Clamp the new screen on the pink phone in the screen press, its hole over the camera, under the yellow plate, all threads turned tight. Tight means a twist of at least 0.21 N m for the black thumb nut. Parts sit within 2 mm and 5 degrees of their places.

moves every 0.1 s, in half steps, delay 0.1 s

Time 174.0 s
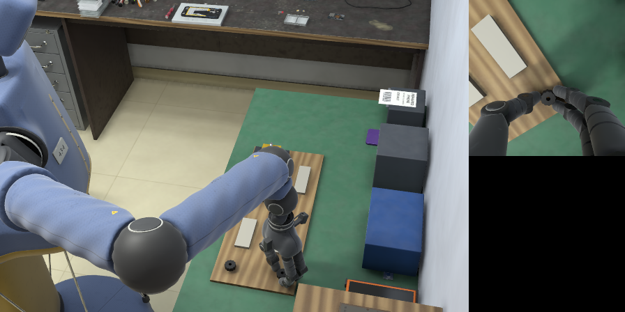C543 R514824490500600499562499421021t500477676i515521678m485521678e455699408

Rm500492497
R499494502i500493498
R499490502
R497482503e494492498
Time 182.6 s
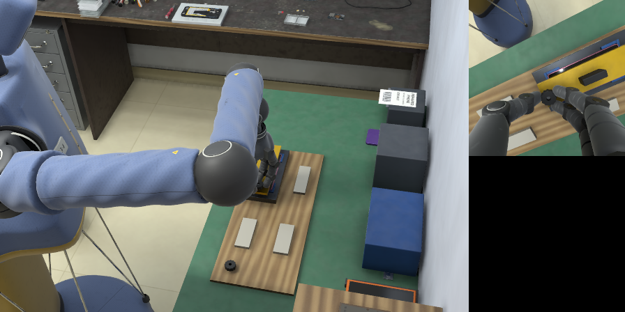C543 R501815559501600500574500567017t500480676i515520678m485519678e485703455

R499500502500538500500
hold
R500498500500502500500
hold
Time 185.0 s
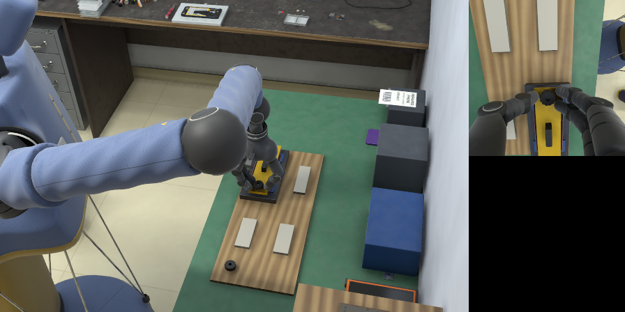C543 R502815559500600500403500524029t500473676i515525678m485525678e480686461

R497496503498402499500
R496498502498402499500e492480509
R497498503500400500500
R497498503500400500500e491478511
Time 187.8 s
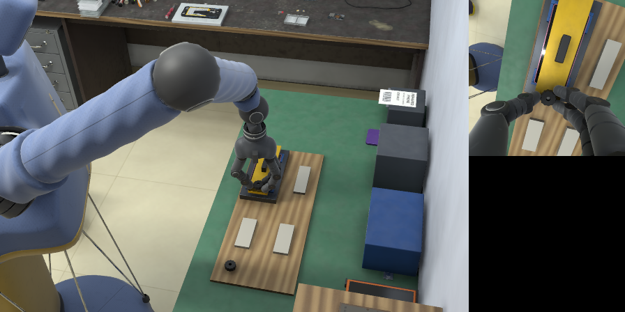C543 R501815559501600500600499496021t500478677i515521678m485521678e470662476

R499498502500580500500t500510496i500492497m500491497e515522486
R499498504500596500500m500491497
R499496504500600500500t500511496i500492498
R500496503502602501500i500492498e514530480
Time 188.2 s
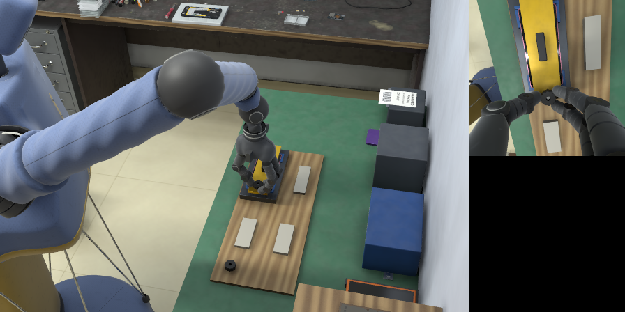C543 R501815559501600500587499450018t500479676i515520677m485519678e472666473

R500496503502602501500
R500496503500600500500t500511496
R500498503500600500500e513528485
R502496501500602500500
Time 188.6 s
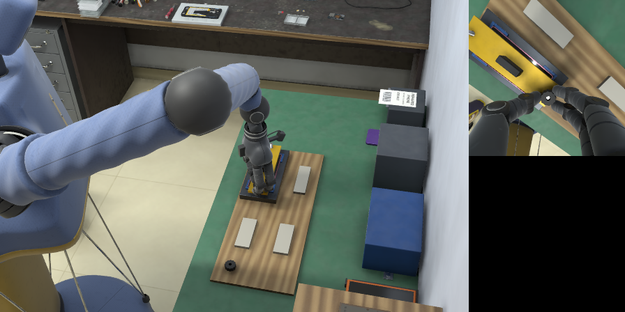C543 R501815560500600500538500408018t500479676i515519678m485519677e475672469

R502496501500602500500
R502498501500600500500e513530485
R502498501500600500500
R500496500500600500500e510526485
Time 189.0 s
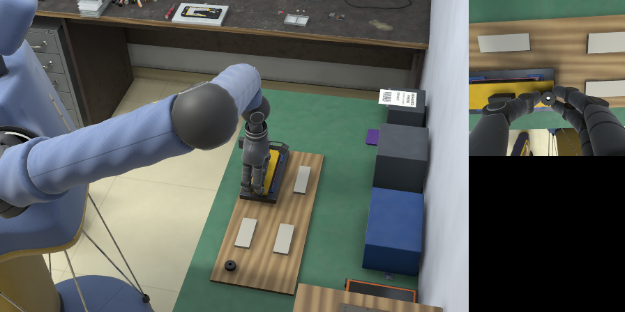C543 R502815560500600500457500410018t500479676i515519678m485519677e477677466

R501496498500600500500
R501496498500602500500e510526485
R501496498500602500500
R498496499500602500500e509526487
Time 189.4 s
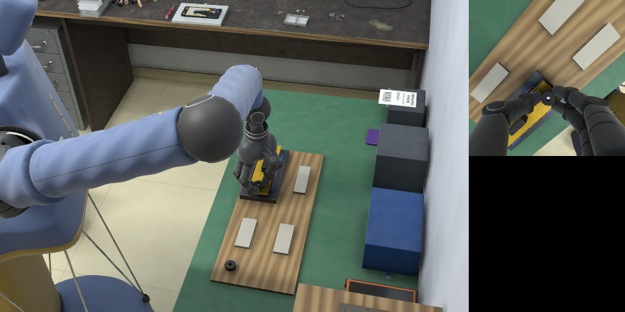C543 R502815560500600500407500463018t500479676i515519678m485519678e479682463

R498498499500600500500
R498496499500600500500e507526485
R497496497500598500500
R497498497500598500500e508524488
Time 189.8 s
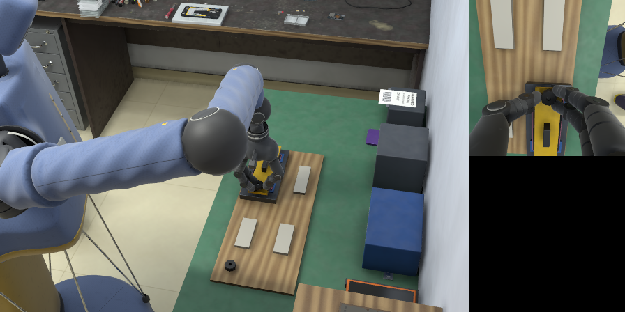C543 R502815559500600500406500535018t500480676i515520678m485520678e481688460

R497496500500596500500
R496496499500596500500e505520491
R497498500500596500500
R496496502500596500500i500490496m500492497
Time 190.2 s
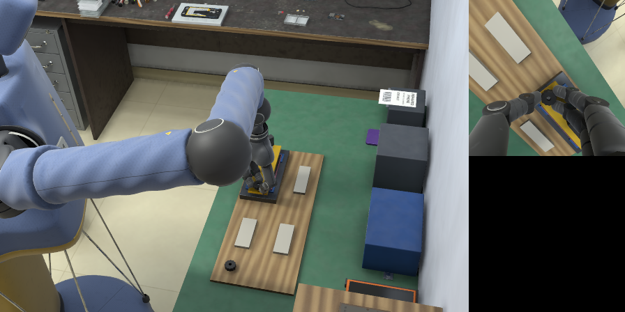C543 R502815559500600500452500588018t500480676i515520678m485520678e482692458

R496496502500596500500e506522492
R496498502500596500500
R496496502500598500500e505520494
R497496503500598500500
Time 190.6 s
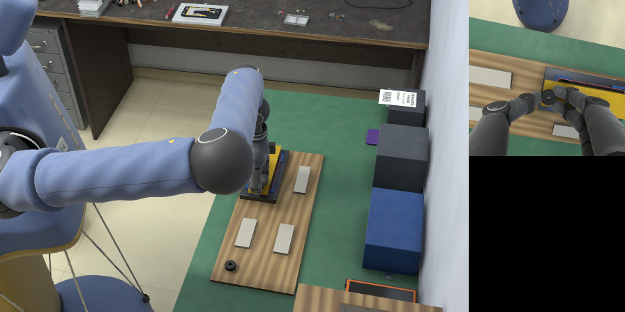C543 R501815558500600500521500598017t500480676i515520678m485519678e484697457

R497496503500596500500e505520494
R497496503500596500500
R497496503500590500500e505518494
R499496502500558500500
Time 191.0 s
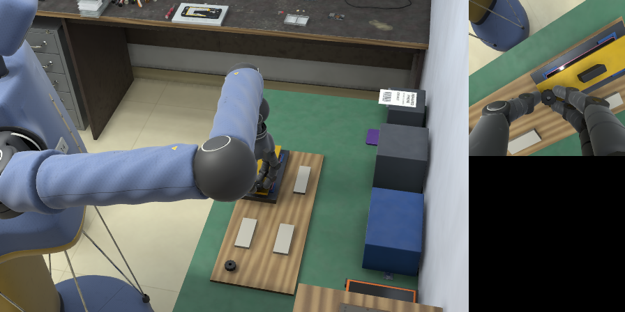C543 R501815559500600499580500560017t500480676i515520678m485519677e485701456

hold
hold
hold
R499496502t500505498i500496499m500497499e497492497
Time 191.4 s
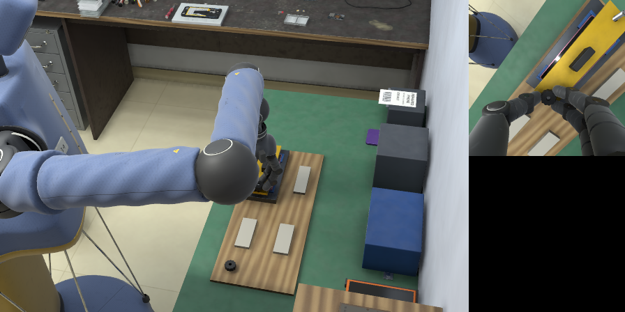C543 R501815559500600499593500538017t500479676i515520678m485519677e485702456

R499496502500494500500t500499500i500499500m500499500e493478502
R499496502500484500500t500499500i500502500m500502500e489464507
R499494502500470500500t500498500i500503500m500503500
R500496500500442500500t500497500i500504500m500504500e493480502
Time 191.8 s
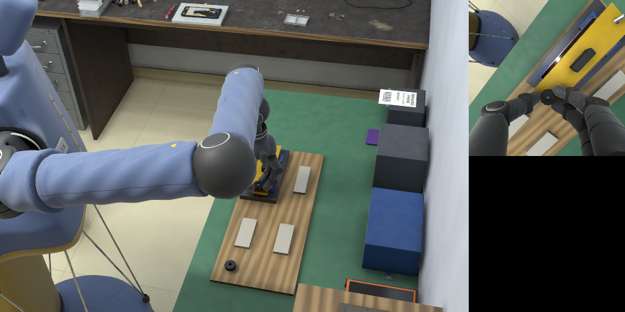C543 R501815559500600500591500542020t500477676i515520678m485519678e484697457

R502496501501416498500
R500498503498404499500m500502500e496482507
R497498503498402499500t500499500m500502500
R499498504500402500500t500499500i500501500e493480505
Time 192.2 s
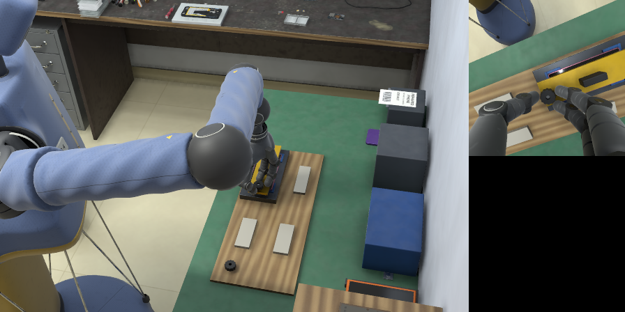C543 R501815559500600500556500583027t500475676i515524678m485523678e483693458

R499498502500400500500m500502500
R499496502498402499500t500499500i500501500
R499496502498408499500e495484506
R500496503500408500500e498496499
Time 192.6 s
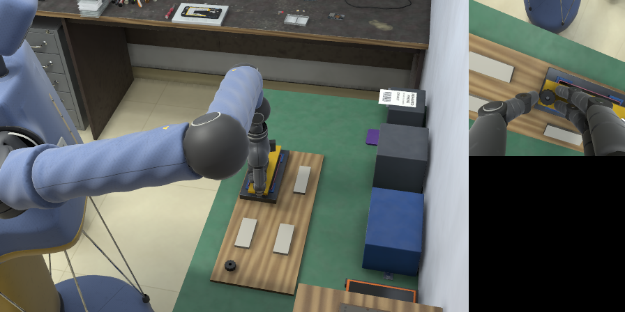C543 R501815559500600500487500599029t500474677i515525678m485525678e481688460

R499498502500404500500
R499500502500402500500
R497498503498402499500e495482509
R497496503498402499500
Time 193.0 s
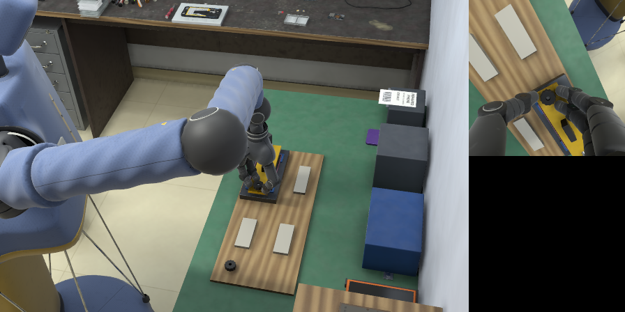C543 R502815559500600500426500567030t500473677i515525678m485525678e481686461

R497496503500402500500e491476511
R499498502500402500500
R499498504501402498500
R497498503498402499500e494480510
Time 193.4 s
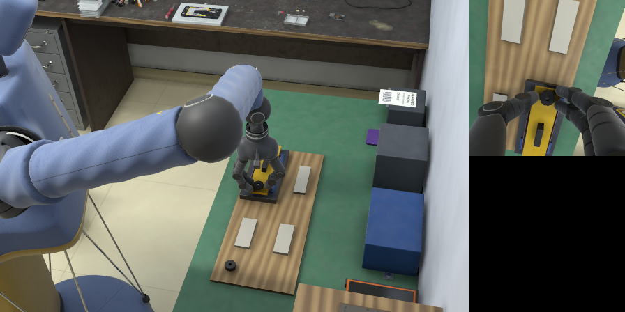C543 R502815559500600500400500501030t500473677i515525678m485525678e479681463

R497498503498402499500
R497496503500400500500e491476513
R497496503500400500500
R496496502500400500500e488476514
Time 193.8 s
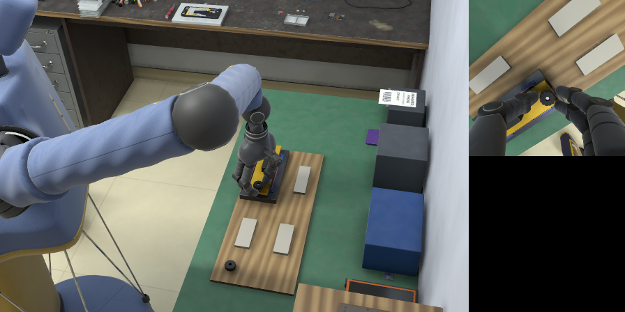C543 R502815559500600500425500434030t500473677i515525678m485525678e477676467

R496498502500402500500
R497496500501402498500
R496498502501402498500e490478515
R496498502498402499500
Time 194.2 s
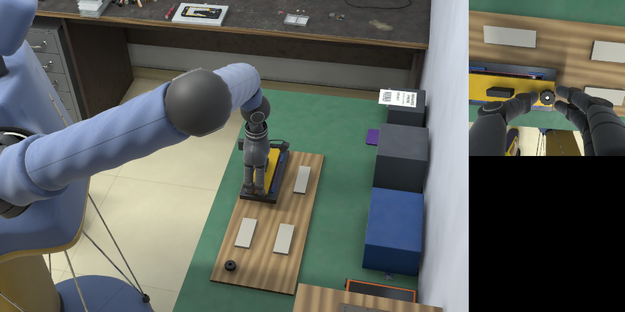C543 R501815559500600500488500401030t500473677i515525678m485525678e474671469

R497496503498402499500
R497498500500402500500e490480515
R498498499500400500500
R497498500500400500500
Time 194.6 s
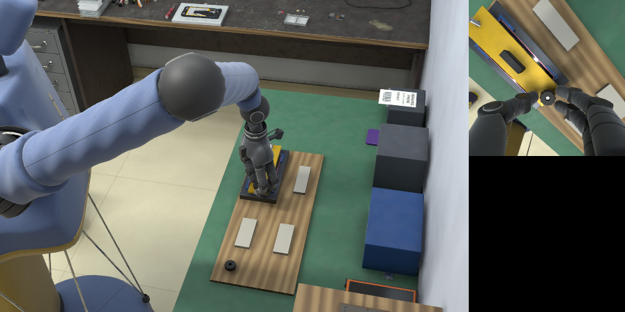C543 R501815560500600500549499413030t500473677i515525678m485525678e472665474

R496498502500402500500e487478521
R497496500500402500500
R499496502500416500500
R499498502500454500500
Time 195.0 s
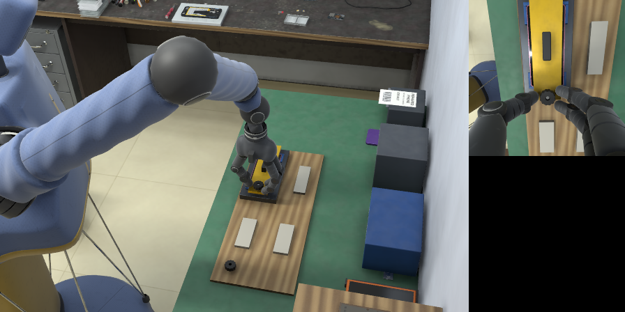C543 R501815559500600500597500477030t500473677i515525678m485525678e468659478

hold
hold
hold
R496496502t500505500i500495500m500496500
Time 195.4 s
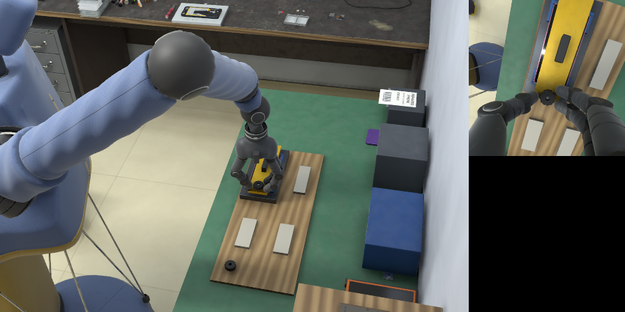C543 R501815559500600500600500497030t500473677i515525678m485525678e468658479

hold
R496498502500502497500t500505500i500495500
R497498500501510498500t500504500i500495500m500496500
R499498502500544500500t500499500i500499500m500496500
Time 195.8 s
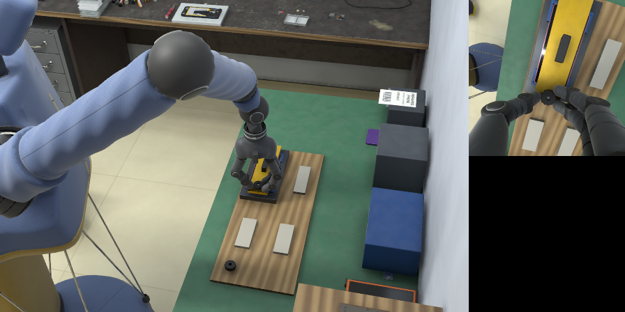C543 R501815559500600500600500496022t500478677i515521678m485522678e468658479

R500498503500578500500t500499500
R499498504500594500500t500505498i500496498m500499499e531554461
R499498504500598500500t500511496i500493497m500497498
R500500503500600500500t500514495i500491497m500494497
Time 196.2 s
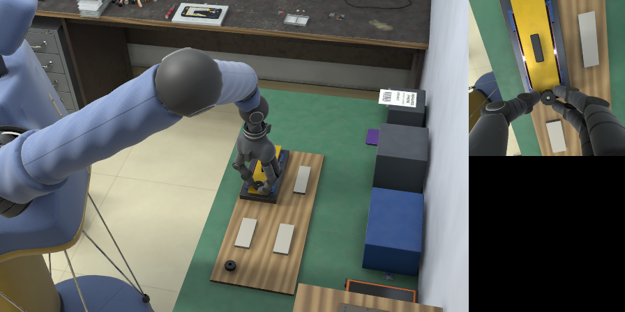C543 R501815559501600500587499451021t500477677i515520678m485520678e471664474

R500498503500600500500
R499498502500600500500m500494498
R500498500500600500500e513528485
R500498500500602500500
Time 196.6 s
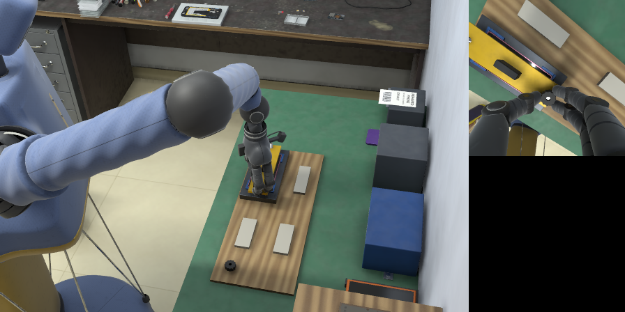C543 R501815560501600500522500403018t500479676i515519678m485520677e475672469

R500498500500602500500e513528485
R500498500502600501500
R500498500502600501500e510528485
R500496500500600500500
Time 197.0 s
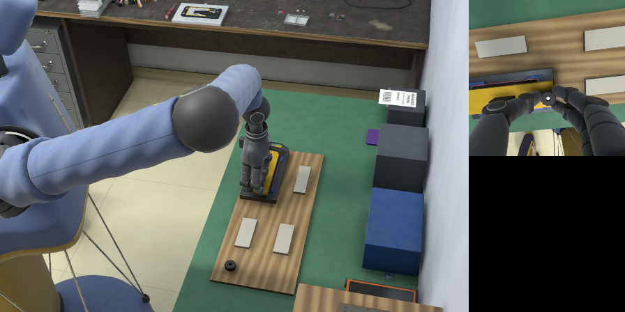C543 R502815560500600500450501413018t500479676i515519678m485520677e477678465

R500498500500602500500
R500498500500602500500e512528486
R500496497500600500500
R498498499500600500500e509524489
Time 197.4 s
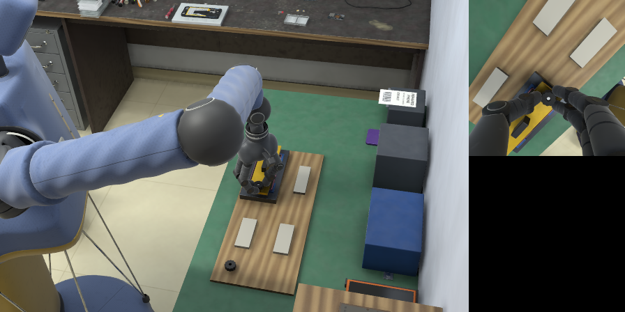C543 R502815559501600500405501470018t500480676i515519678m485520677e479683462

R498498499502602501500
R498496499502600501500e508526488
R498498499500594500500e504512495
R497498500500590500500e500502500
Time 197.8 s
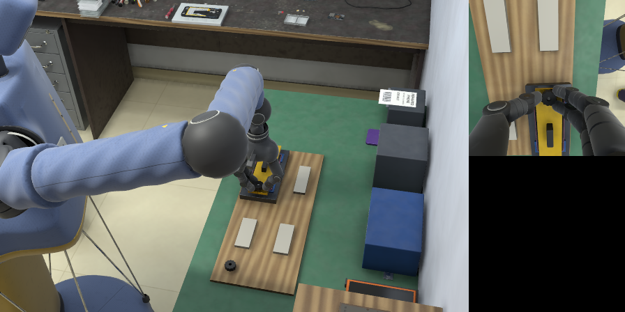C543 R502815559500600500409500542017t500480676i515520678m485521677e481688460

R497496500500592500500
R497498500500594500500
R497498500500596500500e508522491
R497498500500596500500
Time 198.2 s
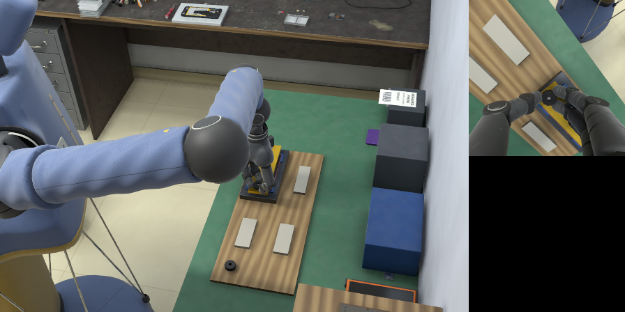C543 R502815558500600500455500590017t500481676i515520678m485521677e482690459

R497498503500596500500t500509497i500490497m500491498e506522492
R497496503500596500500
R499496502500596500500e506522492
R499498502500596500500
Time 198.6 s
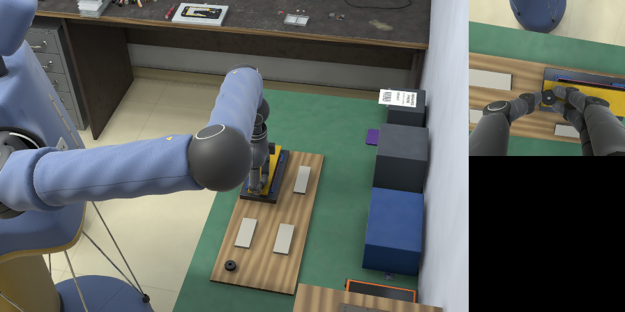C543 R501815558500600500525500597018t500480676i515520678m485520678e483694457

R499498502500596500500e505518491
R499498502500598500500
R499498502500596500500
R500498500500568500500e504516495
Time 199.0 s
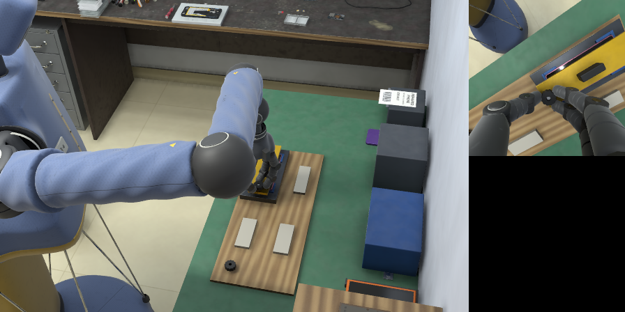C543 R501815559500600500582500557017t500480676i515520678m485520678e484698456

R500498500500530500500
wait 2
Rt500507497i500495498m500496498
Rt500502500i500499500m500499500
Rt500499500i500501500m500501500
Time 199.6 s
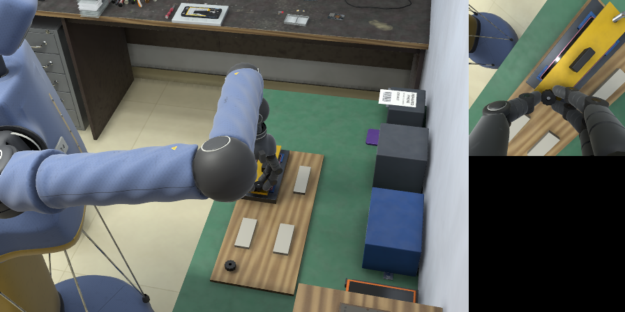C543 R501815559500600500593500538019t500479677i515520678m485520678e485700456

Rt500498500i500502500m500502500
R500498500t500497500i500504500m500504500
Rt500495500i500506500m500506500
Rt500491499i500509499m500507500
Rt500493500i500507500m500506500
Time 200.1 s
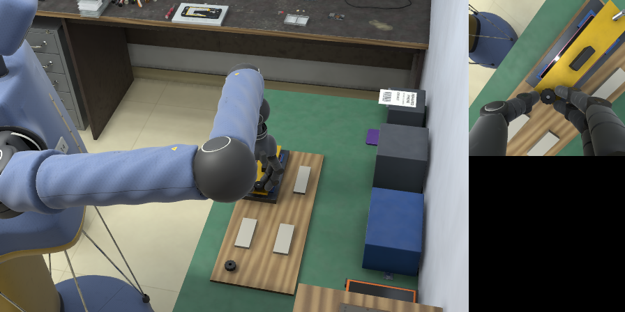C543 R501815558500600500593500538028t500474677i515525678m485525678e485700456

Rt500496500i500504500
Ri500501500
R497496503500496500500e497492500
R499490502500482500500e488460508
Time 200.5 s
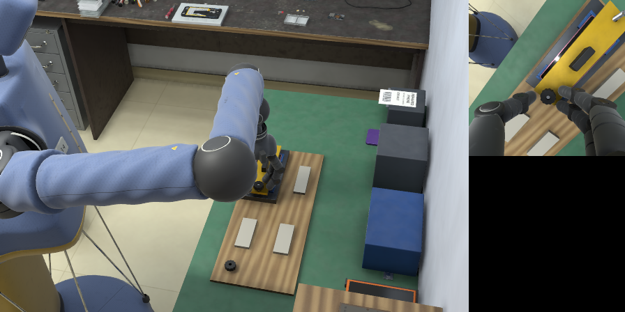C543 R501815559500600500592500539038t500469677i515530678m485529678e485700456

R499480502498460499500e484448510
R499472502498434499500e485458503
R497470492501418496500e480468486
R487466466502414486500e465466449
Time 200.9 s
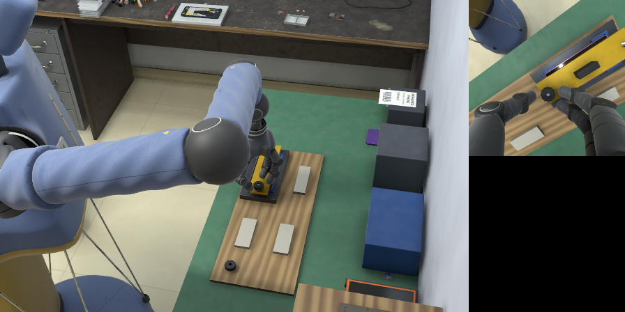C543 R501812559501600499578500563038t500469677i515530678m485529678e482691458

R477464438501416474500e451468413
R467470425499416465500e442476395
R467480422494414458500e439484390
R468490420487414457500e441496400
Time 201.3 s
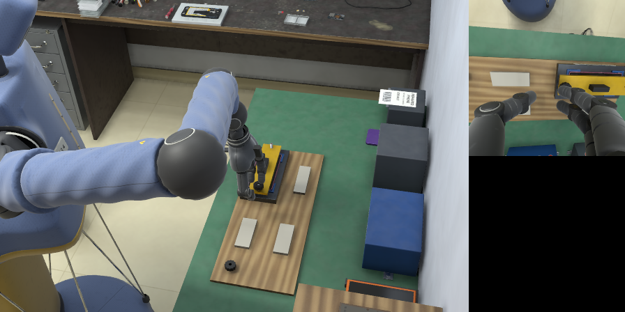C543 R497805545520598506517491598038t500469677i515530678m485529678e472683443

R471494420478418461500e444506408
R471498420469420471500e451512419
R472500421465422483500e451516424
R474504425463424497500e453518431
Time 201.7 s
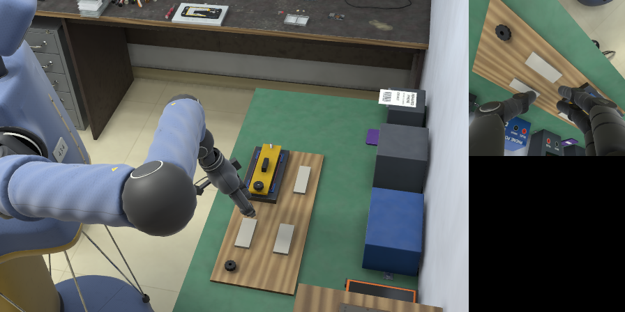C543 R492804528539592509456510590038t500469677i515530678m485529678e460683423

R476508430461428509500e461516443
R482510435466430518500e463520448
R484514439471432525500e468520454
R484520439475432529500
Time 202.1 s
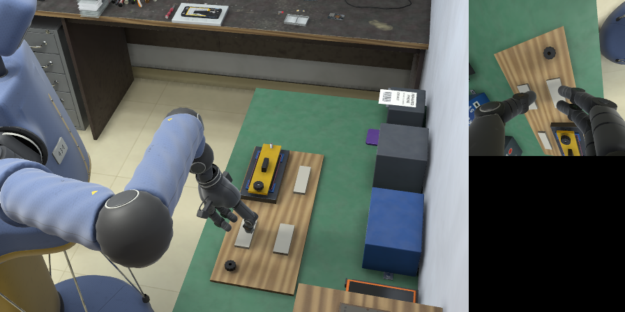C543 R487807512528596504416522550038t500469677i515530678m485529678e451686410

R486524443481432531500
R486534449485432530500
R488540456491434523500e496526483
R491532471495450515500
